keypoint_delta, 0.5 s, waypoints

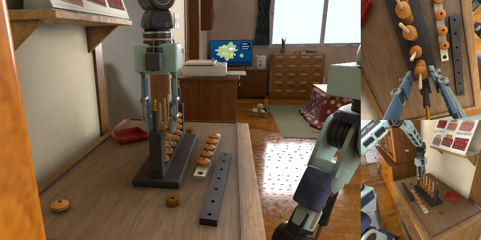R -50 196 667, 0 100 0, 99 0 -17, 44. Base. Camera 339, 0 27 96, 100 2 0

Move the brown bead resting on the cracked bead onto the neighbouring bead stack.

R503468513499499501499500501 B500500500
